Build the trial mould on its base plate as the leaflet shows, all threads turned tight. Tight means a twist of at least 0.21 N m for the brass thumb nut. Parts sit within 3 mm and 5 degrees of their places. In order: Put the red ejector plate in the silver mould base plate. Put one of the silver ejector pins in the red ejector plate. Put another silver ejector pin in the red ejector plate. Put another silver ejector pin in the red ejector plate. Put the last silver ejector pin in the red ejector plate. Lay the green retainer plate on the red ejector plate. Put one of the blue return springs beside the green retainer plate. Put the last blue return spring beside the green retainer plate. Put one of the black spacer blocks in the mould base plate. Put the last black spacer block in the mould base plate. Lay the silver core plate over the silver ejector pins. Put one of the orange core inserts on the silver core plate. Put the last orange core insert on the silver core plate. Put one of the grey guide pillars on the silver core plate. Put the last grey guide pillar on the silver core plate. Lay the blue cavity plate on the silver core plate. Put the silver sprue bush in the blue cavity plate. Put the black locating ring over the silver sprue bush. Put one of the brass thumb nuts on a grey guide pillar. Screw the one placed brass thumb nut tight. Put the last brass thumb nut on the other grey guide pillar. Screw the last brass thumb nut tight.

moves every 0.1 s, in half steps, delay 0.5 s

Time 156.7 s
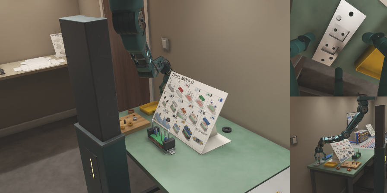C523 R528672647500600500415500448096t500444652i549528652m451528652e495602575

hold
hold
R503500500
hold
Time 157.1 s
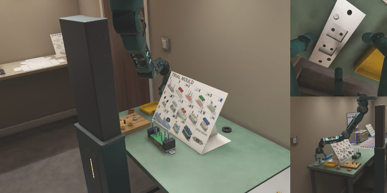C523 R527673646500600500415500448096t500444652i549528652m451528652e494603575

R500500500
hold
hold
R500508500
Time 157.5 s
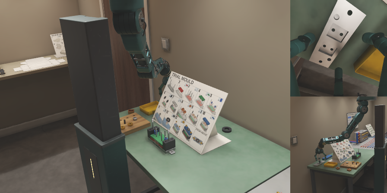C523 R527673647500600500415500448096t500444652i549528652m451528652e495602575

R501516502502502499500
R501522502
R501526502
R501524502
R501520502
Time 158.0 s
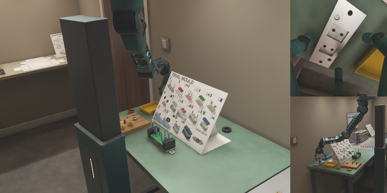C523 R527674647500600500415500448096t500444652i549528652m451528652e495602575

R500516500
R499510498
R500504500
hold
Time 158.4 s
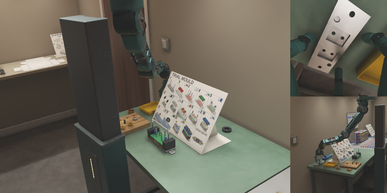C523 R528679647500600500414501449096t500444652i549528652m451528652e495601577

hold
Rt500502500i497498500m503498500
Rt500504500i495497500m505497500
hold
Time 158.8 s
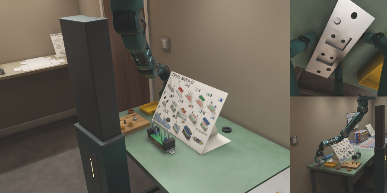C523 R528682647500600501414501449096t500444652i549528652m451528652e495600579

Rt500505500i495497500m505497500
Rt500505500i496497500m504497500
Rt500505500i496497500m504497500
Rt500505500i496498500m504498500
Rt500501500i496498500m504498500
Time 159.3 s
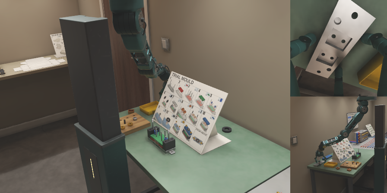C523 R528682647501600501414501449088t500447652i545526652m455526652e495599579

Rt500499500i496498500m504498500
Rt500499500i496498500m504498500
Ri501500500m504498500
Rm504498500
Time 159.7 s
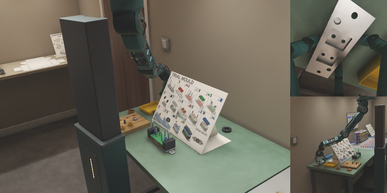C523 R528682647501600501414501449077t500452653i540523652m460523652e495600579

Rm504498500
Rm504498500
Rm501500500
Rt500512498i485492497m514492496
Rt500525494i471483490m528484489
Rt500534490i463479483m537478481
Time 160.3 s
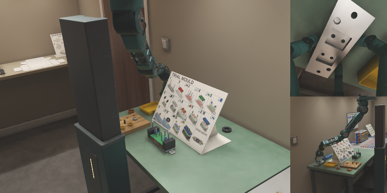C523 R527682647501600501414501449075t500451653i539522652m463521652e495600579

Rt500535489i471483486m531482484
R500494500t500536490i480487490m523485488
R500488500i485489493m518487490
R501480502i486488493m517486490
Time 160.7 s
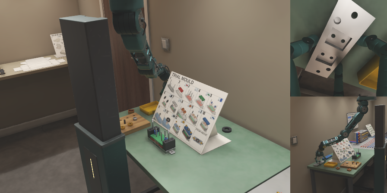C523 R528682647501600501414501449067t500452652i534520652m467519652e495600579

R500476500i486487493m517485490
R499478498i487487492m516484490
R499482498i487486492m516483490
R500488500500500500500i488485492m515482490
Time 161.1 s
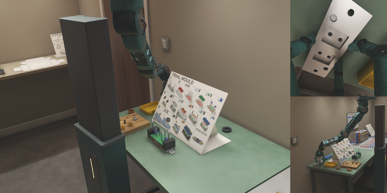C523 R528681647500600500414501449054t500447652i523513649m477513649e495600578

Ri488484492m514481490
Ri489484492m514481490
Ri490483493m513480491
Ri490483493m512480491
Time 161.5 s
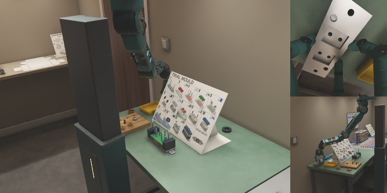C523 R528677647500600501414501449054t500447652i523513649m477513649e495602576

R500498500i491483493m512480491
R499492496i492483493m511479490
R494480485i493482494m511479491
R489468471i493482494m510479491
